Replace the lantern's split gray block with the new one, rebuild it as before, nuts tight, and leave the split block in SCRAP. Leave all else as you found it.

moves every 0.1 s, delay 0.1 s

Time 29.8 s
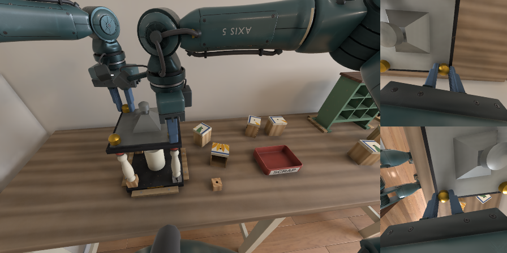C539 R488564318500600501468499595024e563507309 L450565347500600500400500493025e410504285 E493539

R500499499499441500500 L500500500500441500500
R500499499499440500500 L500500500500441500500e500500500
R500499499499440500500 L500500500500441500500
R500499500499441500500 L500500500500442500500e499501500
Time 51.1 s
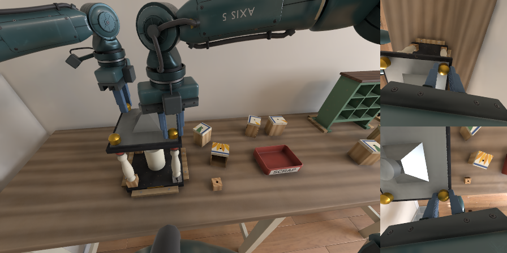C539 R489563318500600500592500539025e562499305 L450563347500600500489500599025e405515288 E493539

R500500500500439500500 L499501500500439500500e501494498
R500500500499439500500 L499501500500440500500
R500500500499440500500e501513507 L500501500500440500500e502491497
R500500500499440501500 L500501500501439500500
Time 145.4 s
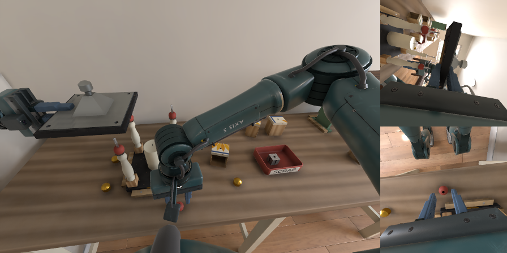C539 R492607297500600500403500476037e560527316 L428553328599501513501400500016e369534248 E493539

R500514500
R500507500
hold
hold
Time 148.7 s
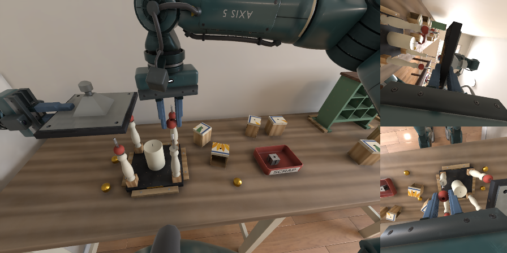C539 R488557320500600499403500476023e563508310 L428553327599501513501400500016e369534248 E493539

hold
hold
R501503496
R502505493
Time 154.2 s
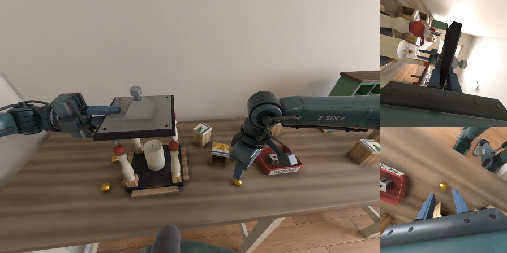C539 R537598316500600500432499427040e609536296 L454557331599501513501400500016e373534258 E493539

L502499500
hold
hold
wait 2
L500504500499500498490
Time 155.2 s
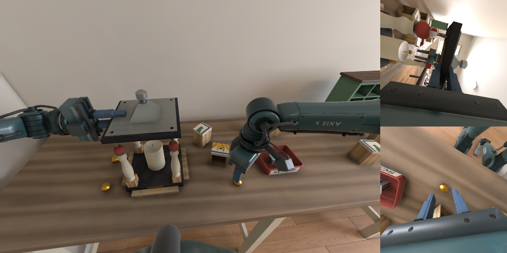C539 R537602317499600500432500427040e610538296 L457560331599499513499400501016e373535260 E493539

L500504500
L500504500
hold
hold
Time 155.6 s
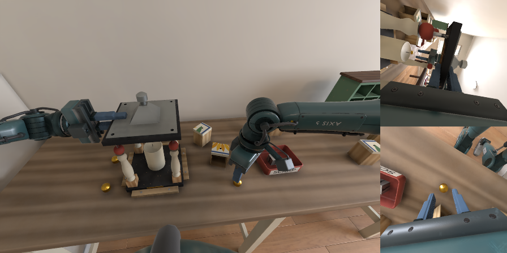C539 R537602317499600500432500427040e610538296 L457561331599499513499400500016e373536260 E493539

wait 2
L500503499
L500507499
L500509500
L500507500
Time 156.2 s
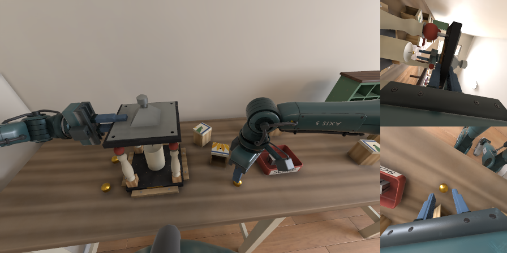C539 R537602317499600500432500427040e610538296 L457563331599499513499400500016e373537260 E493539

hold
L500500500
hold
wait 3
L500502500500501500500
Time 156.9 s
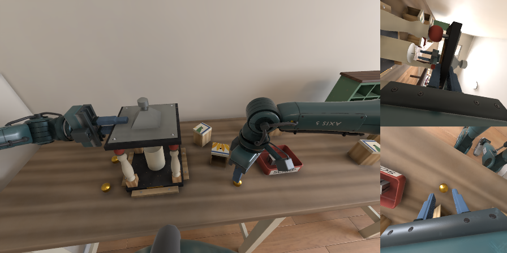C539 R537602317499600500432500427040e610538296 L457565331599499513499400500016e374537261 E493539

L500505500
L500507500500500500500
L500506500
L500504500501500501500
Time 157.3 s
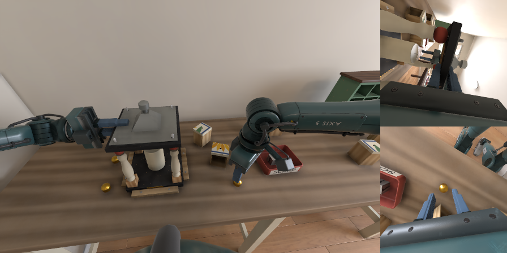C539 R537602317499600500432500427040e610538296 L457567331599500512500400500016e374538261 E493539

L500502501500500501500
hold
L499502499
L500502498
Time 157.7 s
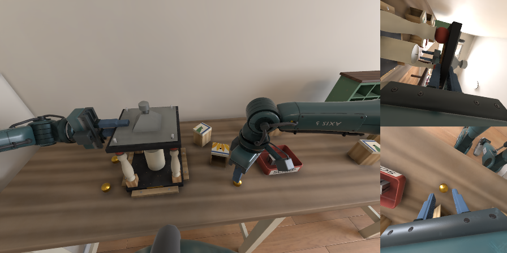C539 R537602317499600500432500427040e609538296 L457568331599500512500400500016e374539262 E493539

hold
L501502500
L502502500500500501506
L501502500
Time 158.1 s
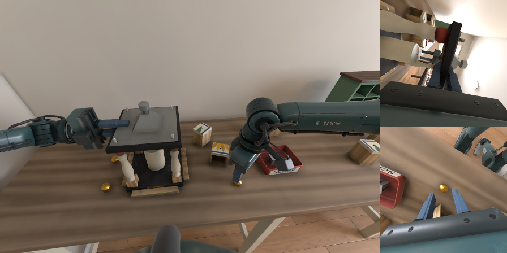C539 R537602317499600500432500427040e610538296 L457567331599500513500400500016e374539261 E493539

L500502500
hold
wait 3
L500501500500500501517
hold
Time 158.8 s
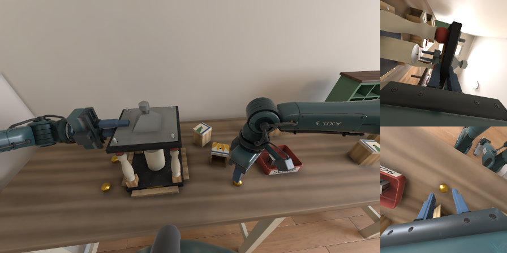C539 R537602317499600500432500427040e609538296 L457568331599500513500400500016e374539261 E493539

hold
L500500500500500500500
L497500499e500498500
L491500499e499497498
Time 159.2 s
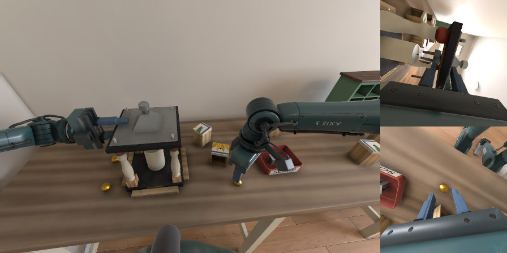C539 R537602317499600500432500427040e609538296 L457568331599500513500400500033e374538261 E493539

L482500498e497498494
L470500497e494500488
L467503502499500509507e496492491
L473510512497501525500e501481498
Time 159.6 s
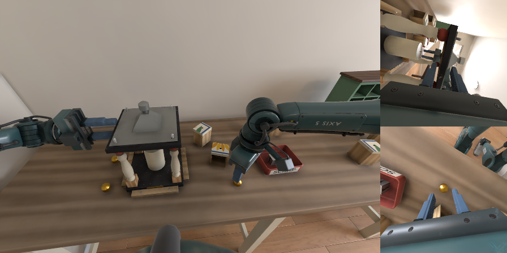C539 R537602317499600500432500427040e610538296 L447568330599502513502400500034e373538258 E493539

L480517518496501537500e505479505
L483523517495500541500e508480510
L484528513496499541500e511478513
L485533509496499541500e514478516
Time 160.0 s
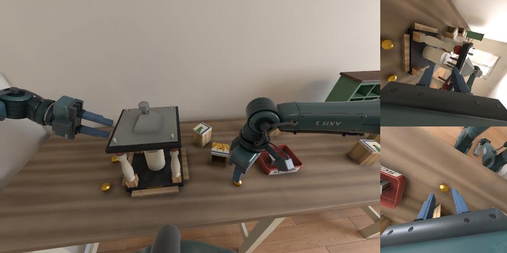C539 R537602317499600500432500427040e610538296 L438576337585552510552415507040e374530260 E493539

L487537505495500541500e517481520
L489539502495500541500e519486523
L490539500496500540500e522490526
L490535499497500538500e525494528
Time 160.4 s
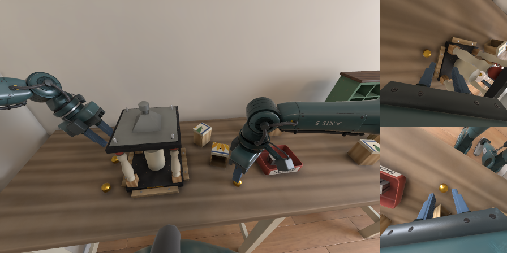C539 R537602317499600500432500427040e610538296 L434592338540591504591459511040e381522268 E493539

L491527499497499530500e523497525
L494518500498499520500e517500518
L496510500499500511500e509503510
L498504500500500505500
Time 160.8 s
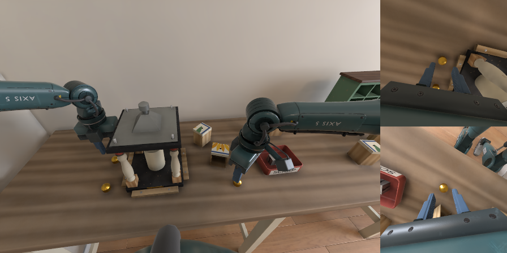C539 R537602317499600500432500427040e609538296 L430602338503600500599497513040e390521279 E493539

hold
hold
hold
R500506500500500500496 L501506500500500500497
R500512500 L501513499
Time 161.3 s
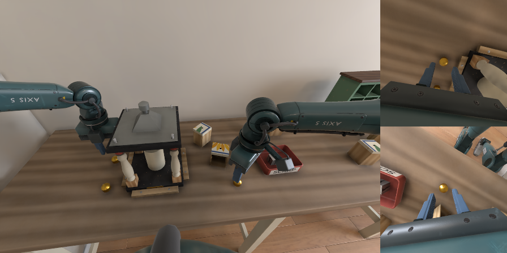C539 R537602317499600500432500427040e609538296 L430602338500600500599500513040e391521280 E493539

R499519500 L500520499
R499523500 L500524499
R500521500 L500522500
R500516500 L501516500
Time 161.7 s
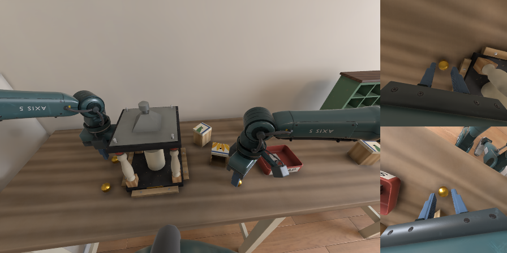C539 R537609317499600500432500427036e609541297 L430610338500600500599500513037e392524281 E493539

R500508500 L500508500500500500500e499507501
Le499506501
hold
hold
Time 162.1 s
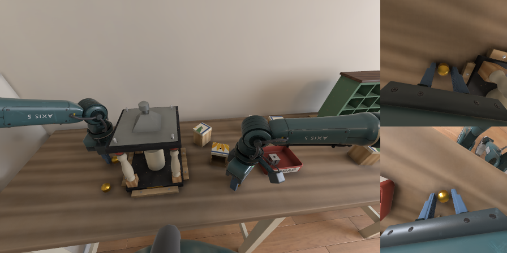C539 R537614317499600500432500427036e608543297 L430614338500600500599500513037e392528282 E493539

R500500500500500500483 L500500500500500500483
hold
hold
hold
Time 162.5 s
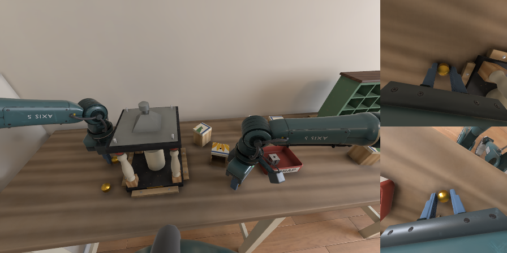C539 R537614317499600500432500427031e608543297 L430614338500600500599500513031e391528282 E493539

hold
hold
R500492500500499500494 L500493500500500500494
R500482500500498500500e500489500 L500483500e499497499
R500467500500497499500 L500468500e498485494
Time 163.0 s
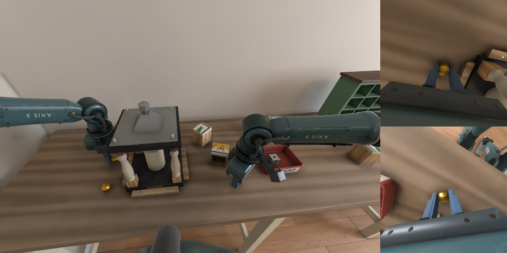C539 R537611317499600500432500426025e609542297 L430613338500600500599500513025e391527282 E493539

R500454500500495499500 L500456500
R500446500500494500500 L500448500
R500443501500494500500 L500446499499498500500
R499442501500494500500 L500446499499489500500
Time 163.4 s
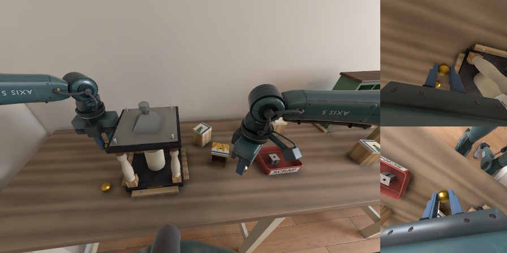C539 R537591317500600501438500422025e609534296 L430593338500600500599500513025e390520278 E493539

R499442500500493500500e495475498 L500448500500478500500
R497443500500493500500e493473499 L500452501500465500500
R491445501500493500500 L501456501500455500500
R475455502499493499500 L503460502500450500500e512475495
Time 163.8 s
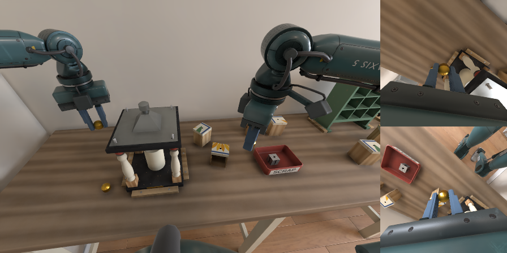C539 R536566317499600501446500416025e608524295 L430571338500600500586500551025e391511274 E493539

R459467503499492499500 L506464503500449500500e516476497
R448482504500492500500 L511471506500449501500e520479502
R444494504501493501500 L519479510500449500500e524483507
R442500504500494501500 L528488514500449500500
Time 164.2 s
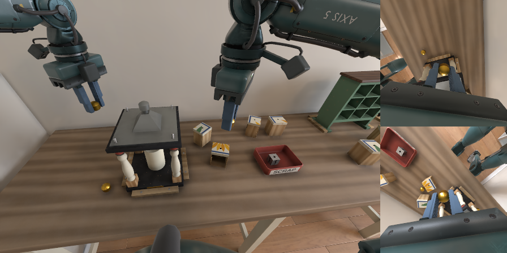C539 R518554318501600500456500410025e593515303 L434557340500600500528500596025e398501274 E493539

R442502504500494501500 L533496517501449500500
R444505504500494500500e448495513 L534503518501452500500
R450508503501495500500e453497508 L531507516501457500500
R463509503501496501500e466501505 L522509512500468500500
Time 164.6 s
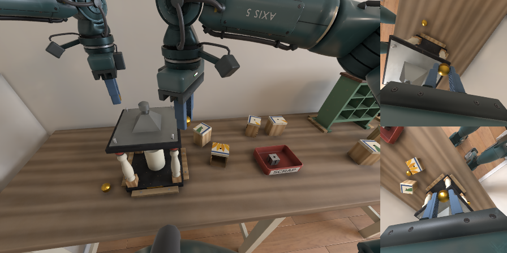C539 R493555319501600499464500407025e570512310 L448556347500600500457500590025e411496280 E493539

R478509502500497501500 L513507507500480500500
R490506501 L506503503500490500500
hold
L500500500
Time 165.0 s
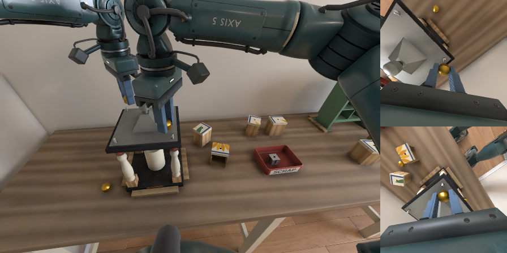C539 R485558319500600500468500405025e559512312 L453558350499600500435500576025e419496284 E493539

R501500501
hold
R504502499 L498502498
R507505497 L495505496
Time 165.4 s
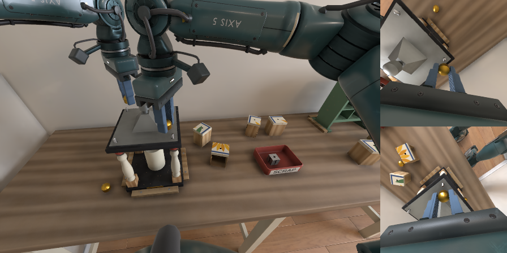C539 R485558319500600500468500405025e559512312 L453558350500600500435500576025e419496284 E493539

R509506496 L494506495
R508505497 L495505496
R505503498 L497503497
hold
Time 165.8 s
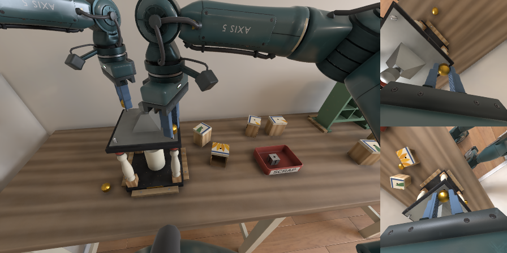C539 R488560318500600500468500405025e563513312 L451561348500600500435500576025e416496283 E493539

R500503500 L500502500
R500505500 L500505500
hold
hold
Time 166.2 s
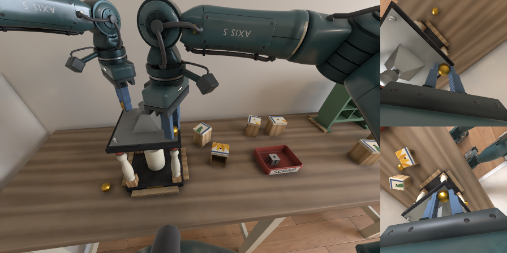C539 R489562318500600500468500405025e563514312 L451562348499600500435500576025e416497283 E493539

hold
R500503500 L500503500
R500506500500504500500 L500506500501504500500
R499505500500525500500 L500505500500525500500
R499501500500547500500e500489496 L500501500499547500500
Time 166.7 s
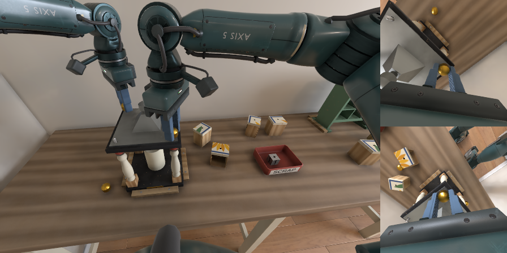C539 R489563318500600500466500406025e563515313 L451564348499600500437500578025e415497283 E493539

R500501500500557500500 L500500500499557500500
R500501500501559500500 L500500500499559499500
R500501500500560499500e499487494 L500500501499560500500
R500501500500560499500 L500501501499560500500
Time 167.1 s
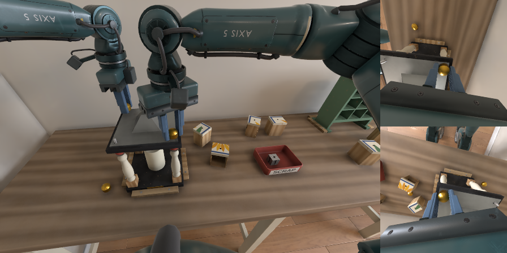C539 R488563318500600500410500457025e564510311 L451564347500600500509500600025e411502284 E493539

R500501500500560499500e498484492 L500500501500560500500e495508503
R500501500500560499500 L500500501499560500500
R500501500500560499500 L500500501499560500500
R500501499500559500500e497484491 L501500501500560500500
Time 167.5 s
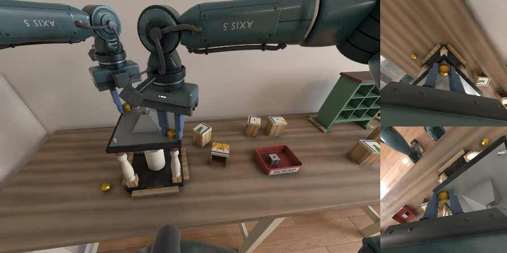C539 R488563318500600500410500543025e563504308 L450564347500600500583500555025e409506286 E493539

R500501499500560500500 L501500501500560500500
R500501499500560499500 L501500501500560500500
R500501499500560499500e493483488 L501500501499560500500e499507502
R500501499500560500500 L501500501499560500500
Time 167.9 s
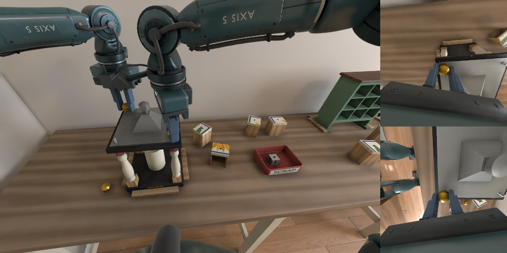C539 R488563318500600500466500594025e562498304 L450564347500600500598500481025e407510287 E493539

R500501499500560500500 L501500501500560500500
R500501499499559500500e491482485 L501500501500560500500
R500501499499560500500 L502500500499560500500
R500501498500560499500 L502500500499560500500
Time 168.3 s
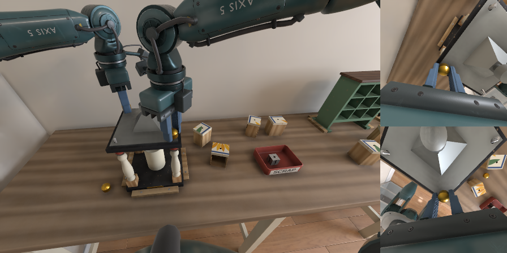C539 R488563318500600500560500580025e559490298 L450564348499600500538500407025e406513288 E493539

R500501498500560499500 L502500500499560500500e499505501
R500501498499560499500 L502500500499561499500
R500501499499559499500 L502500499499560500500
R500501499500560499500e487489486 L501500499499560500500
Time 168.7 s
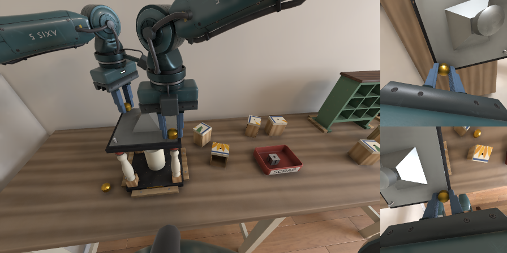C539 R488563318500600500600500503025e554483291 L450564348500600501452500412025e405516288 E493539

R500501499500560499500e492494492 L501500499499560500500
R500501499500560499500e497499498 L501500499499561500500
R500501499500559499500e499500500 L501500499499560500500
R500501499500556499500e495498496 L501500499499556501500
